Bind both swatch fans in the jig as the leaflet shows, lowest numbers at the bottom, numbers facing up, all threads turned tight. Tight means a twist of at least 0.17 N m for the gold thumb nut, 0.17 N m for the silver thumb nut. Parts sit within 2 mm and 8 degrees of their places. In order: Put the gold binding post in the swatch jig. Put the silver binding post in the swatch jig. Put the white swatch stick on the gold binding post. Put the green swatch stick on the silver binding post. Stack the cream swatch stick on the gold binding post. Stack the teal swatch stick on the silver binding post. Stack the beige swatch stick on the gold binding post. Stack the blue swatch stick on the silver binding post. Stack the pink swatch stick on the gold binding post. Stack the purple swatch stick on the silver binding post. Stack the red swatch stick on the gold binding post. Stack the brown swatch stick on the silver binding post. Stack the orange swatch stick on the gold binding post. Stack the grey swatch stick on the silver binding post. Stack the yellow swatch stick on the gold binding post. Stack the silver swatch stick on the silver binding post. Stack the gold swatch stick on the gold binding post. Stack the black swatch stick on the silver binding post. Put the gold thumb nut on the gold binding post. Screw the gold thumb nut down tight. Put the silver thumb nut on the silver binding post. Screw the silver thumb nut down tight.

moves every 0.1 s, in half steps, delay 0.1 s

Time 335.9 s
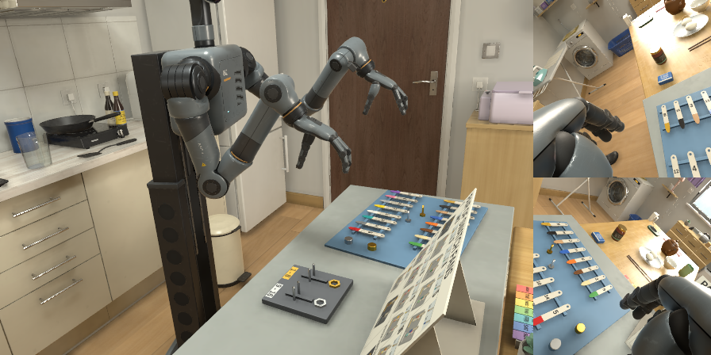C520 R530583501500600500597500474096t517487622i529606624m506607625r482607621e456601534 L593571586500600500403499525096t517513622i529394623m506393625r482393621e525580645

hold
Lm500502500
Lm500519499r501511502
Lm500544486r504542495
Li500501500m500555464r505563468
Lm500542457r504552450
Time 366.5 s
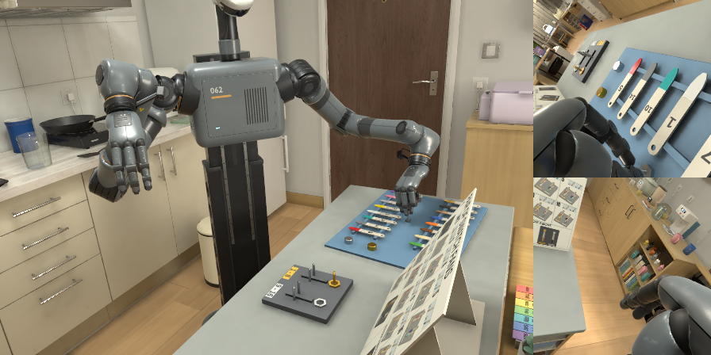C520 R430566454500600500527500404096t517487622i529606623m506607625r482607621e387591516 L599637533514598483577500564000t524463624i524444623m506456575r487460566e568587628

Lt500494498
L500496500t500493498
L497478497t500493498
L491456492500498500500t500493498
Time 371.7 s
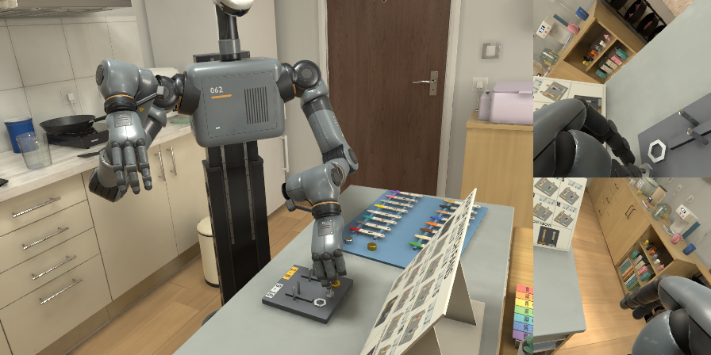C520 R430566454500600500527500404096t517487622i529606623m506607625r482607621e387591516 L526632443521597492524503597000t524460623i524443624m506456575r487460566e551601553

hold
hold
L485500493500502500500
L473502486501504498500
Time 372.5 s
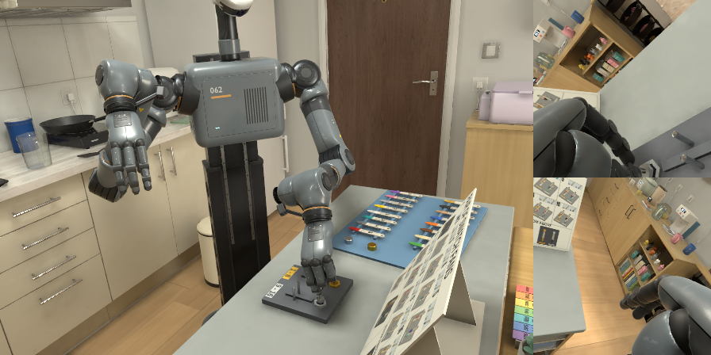C520 R429566454500600500527500404096t517487622i529606623m506607625r482607621e387591516 L519633440521597492526502596000t524460623i524443624m506456575r487460566e548600549

L502506501
L502508501
hold
hold
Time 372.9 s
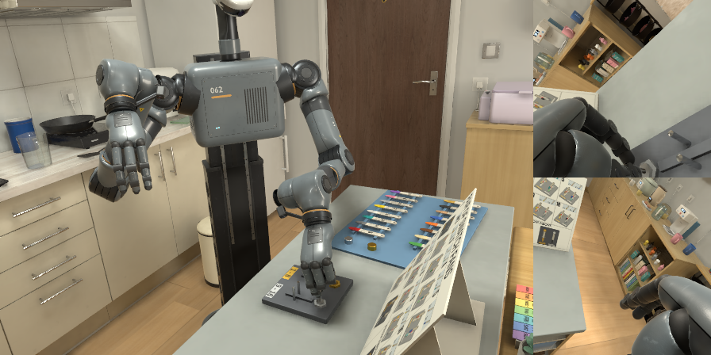C520 R430566454500600500527500404096t517487622i529606623m506607625r482607621e387591516 L520635440521597492526502596000t524460623i524443624m506456575r487460566e547600549

hold
L500502500
hold
hold
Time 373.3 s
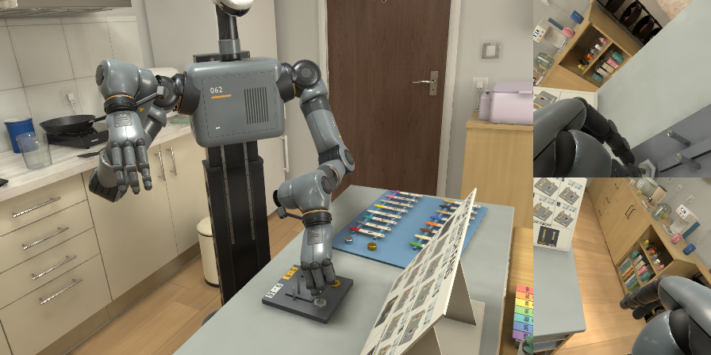C520 R430566454500600500527500404096t517487622i529606623m506607625r482607621e387591516 L520635440521597492526502596000t524460623i524443624m506456575r487460566e547601549

hold
L499500502t501499500i500502500
Lt500501500i500501500
L500500500i500499500
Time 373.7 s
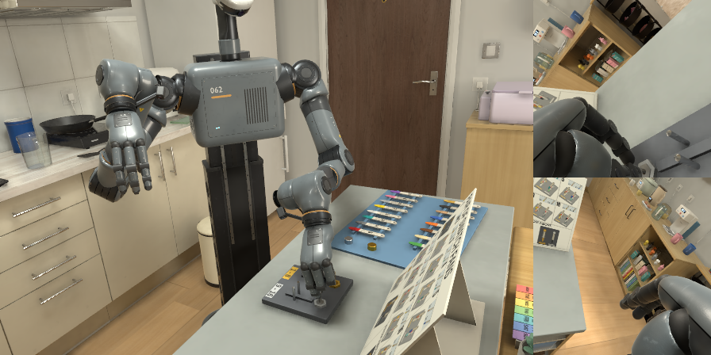C520 R430566454500600500527500404096t517487622i529606623m506607625r482607621e387591516 L519635440521597492526502596000t524461624i524442624m506456575r487460566e547601549

Lt500501500i500498500
Lt500502500i500497500
Lt500503500i500497500
Lt498511500i501492500
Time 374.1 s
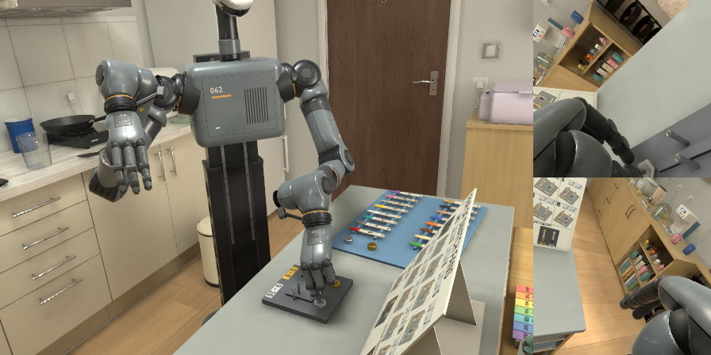C520 R430566454500600500527500404096t517487622i529606623m506607625r482607621e387591516 L520635440521597492526502596000t524463624i525440624m506456575r487460566e547601549

Lt496511500
Lt495509500
Lt495504500i500499501
hold
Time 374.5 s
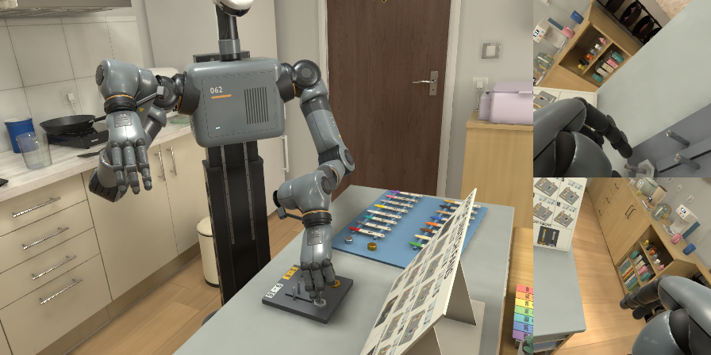C520 R430566454500600500527500404096t517487622i529606623m506607625r482607621e387591516 L519635440521597492526503596013t520474624i525433624m506456575r487460566e547601549

hold
hold
hold
L505486509
L514460521502502501500
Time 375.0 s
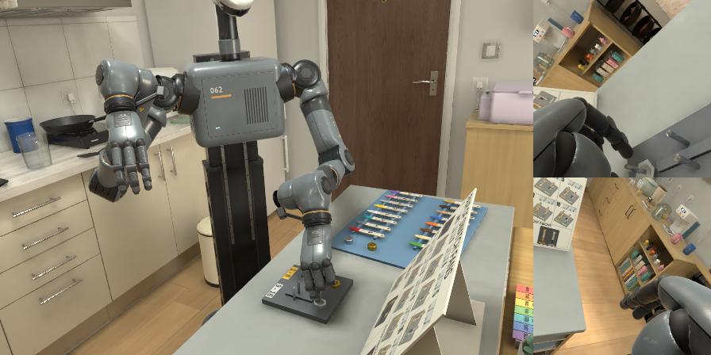C520 R430566454500600500527500404096t517487622i529606623m506607625r482607621e387591516 L519635440521597492526503596013t517474624i525433625m506456575r487460566e547601549

L529456544503504503500
L548476572502504504500
L560496589503504505500
L560502592503506505500
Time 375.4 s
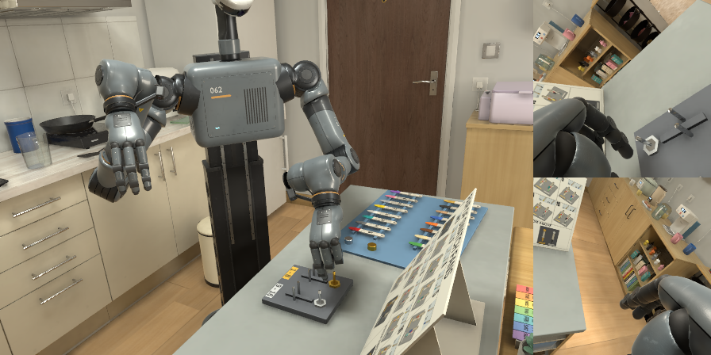C520 R429566454500600500527500404096t517487622i529606623m506607625r482607621e387591516 L525628449519598492528502596013t517474624i525433625m506456575r487460566e553603557

L558502590505506504500
L558502590505504504500
L558502590503504505500
L558502590503506505500
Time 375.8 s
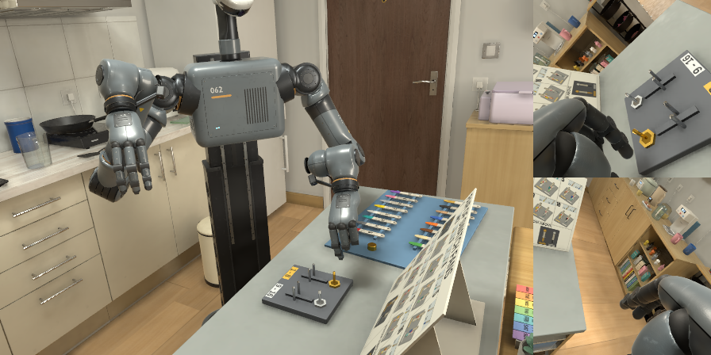C520 R430566454500600500527500404096t517487622i529606623m506607625r482607621e387591516 L539628471515599493532502595013t517474624i525433625m506456575r487460566e562604577

L560500592505506504500
L560500592506506505500
L558502590505506507500
L558502590503506505500
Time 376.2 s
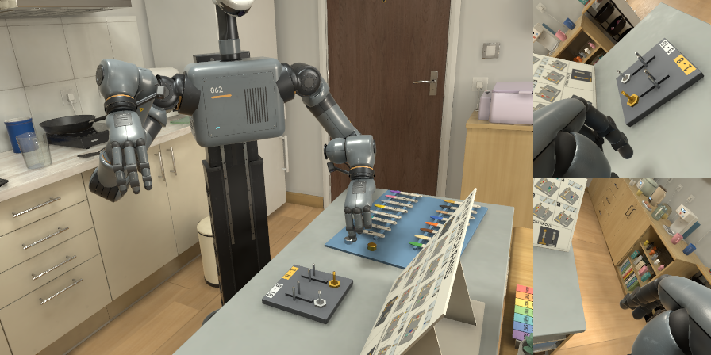C520 R430566454500600500527500404096t517487622i529606623m506607625r482607621e387591516 L552628490511599495537501593013t517474624i525433625m506456575r487460566e568600598

L558500590503504505500
L560500592503504505500
L560502592503506505500
L558502590505506504500
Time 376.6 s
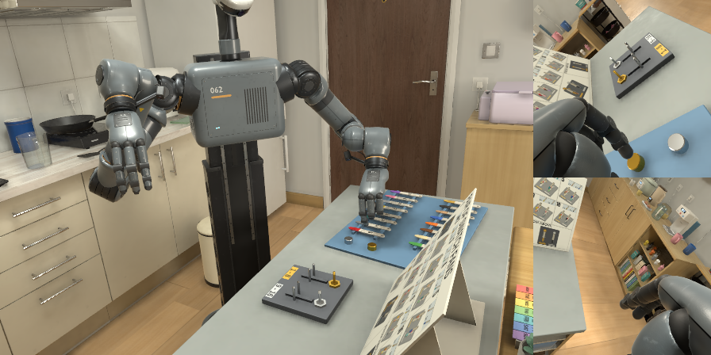C520 R430566454500600500527500404096t517487622i529606623m506607625r482607621e387591516 L564628510507600496540501592013t517474624i525433625m506456575r487460566e570591619

L558502588505504504500e482458570
L558502588503504505500e476464562
L557506589505506507500e473466556
L555514585505506507500
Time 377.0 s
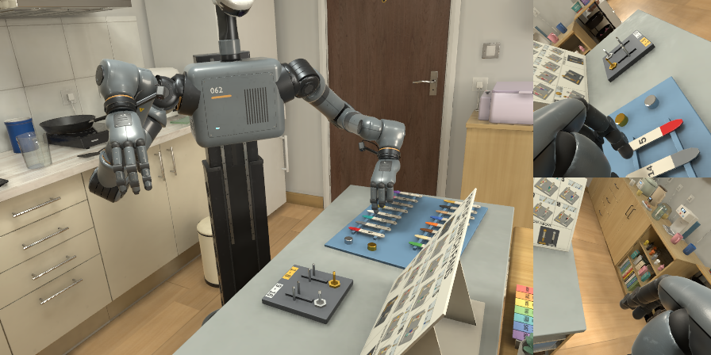C520 R430566454500600500527500404096t517487622i529606623m506607625r482607621e387591516 L577629529503600498544501590013t517474624i525433625m506456575r487460566e567582635

L546526568
L531542545503502503500
L515540523
hold
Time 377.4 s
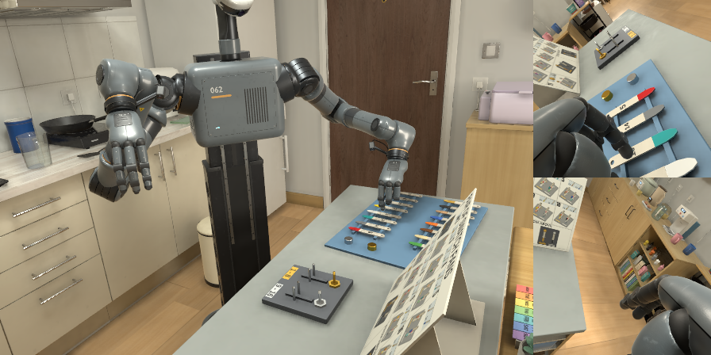C520 R430566454500600500527500404096t517487622i529606623m506607625r482607621e387591516 L584634542500600499546501589013t517474624i525433625m506456575r487460566e562578642

L500504500
L500500500
hold
L500508500
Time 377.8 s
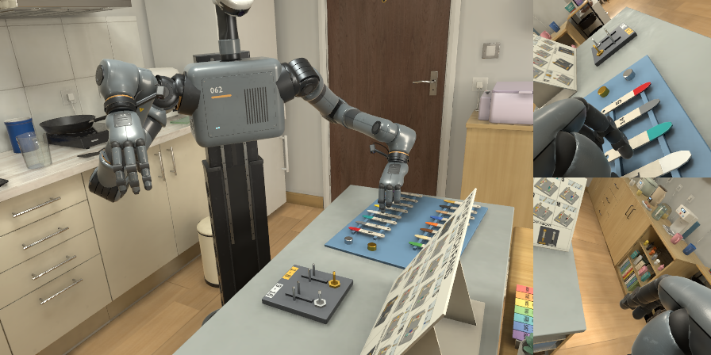C520 R430566454500600500527500404096t517487622i529606623m506607625r482607621e387591516 L585637543500600500546500589013t517474624i525433625m506456575r487460566e562578642

L501524498500502500500
L501532498
L500526500
L499516502
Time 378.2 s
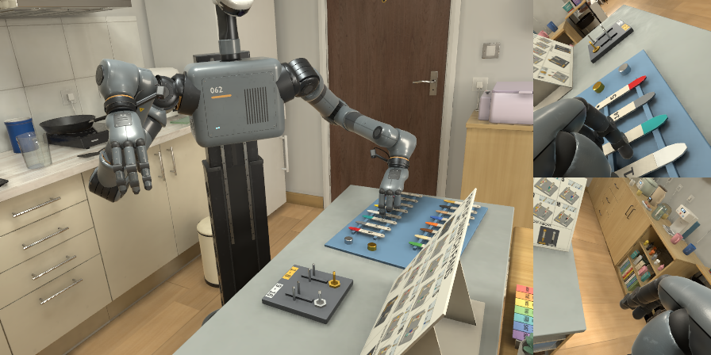C520 R430566454500600500527500404096t517487622i529606623m506607625r482607621e386591516 L585641542500600500547500588013t517474624i525433625m506456575r487460566e562579641

L499506502
L500504500i500499500
L500504500
hold
Lt500494500i500505500
L500502500
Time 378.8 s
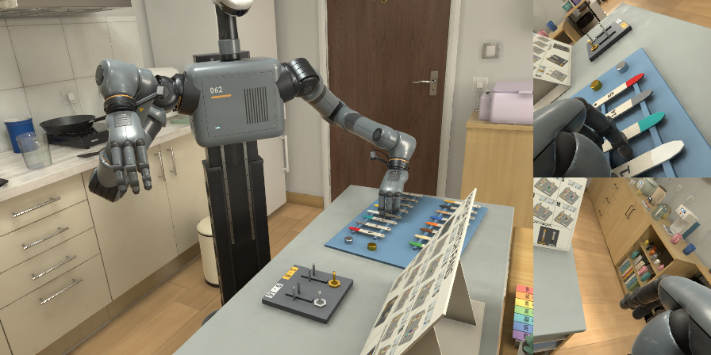C520 R429566454500600500527500404096t517487622i529606623m506607625r482607621e387591516 L585642542500600500547500588013t517475624i525433625m506456575r487460566e562580641

L500500500i500506500
Lt500492499i500506500
Lt500493499i500506500
Li500506500
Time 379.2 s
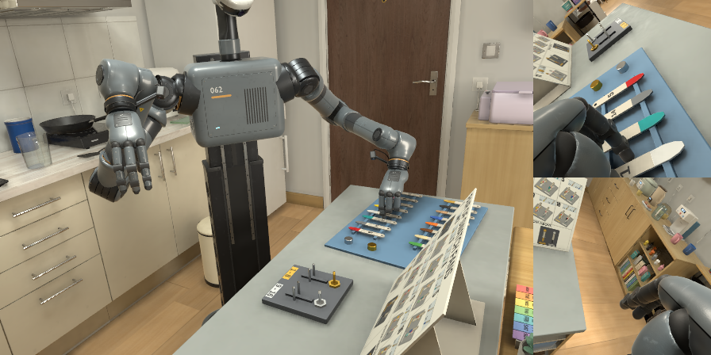C520 R430566454500600500527500404096t517487622i529606623m506607625r482607621e387591516 L585642543500600500547500588007t517471624i525438625m506456575r487460566e562579641

Lt501497499i500504499
Lt501496499i500505498m500500497r500500498
L497490497r500500497
L490466490m500500497
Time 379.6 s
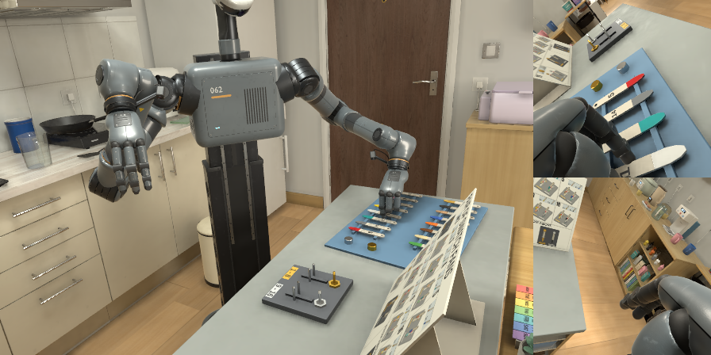C520 R430566454500600500527500404096t517487622i529606623m506607625r482607621e387591516 L585642542500600500547500588004t516469624i525441626m506456575r487460566e562580641

L478448472500498500500m500500497r500500497
R500500500 L462444449500496500500
L449452429499494502500
L441466420500494503500
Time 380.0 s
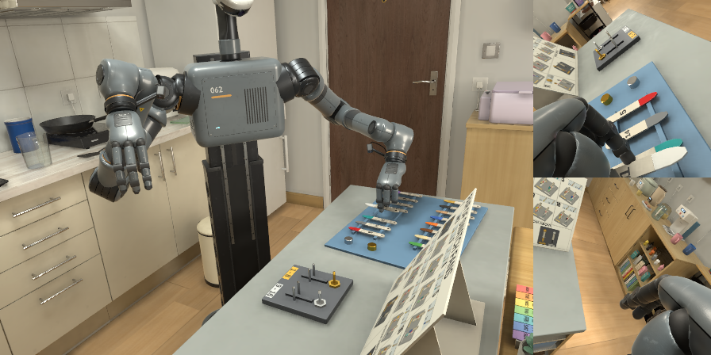C520 R430566454500600500527500404096t517487622i529606623m506607625r482607621e387591516 L580633536500600500545500589004t516469624i525442625m506456570r487460562e564579639

L438480417500494503500
L440490416499496502500
L438496414497496500500
L437498416497494500500e511544422
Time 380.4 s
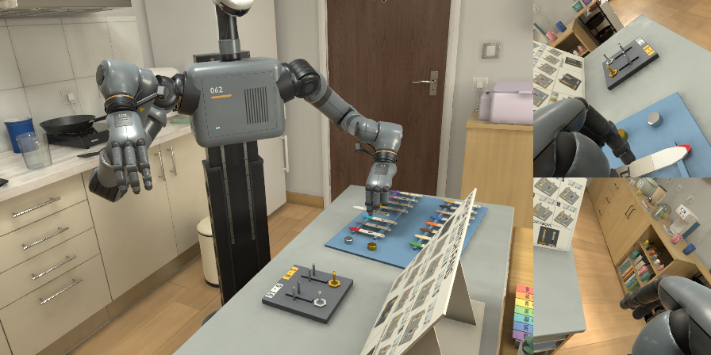C520 R430566454500600500527500404096t517487622i529606623m506607625r482607621e387591516 L567628518498600500542500591004t516469624i525442625m506456570r487460562e571585627

L435498415499494502500e504546416
L437496416499494502500e499542412
L438496414499494502500
L436498413499494502500
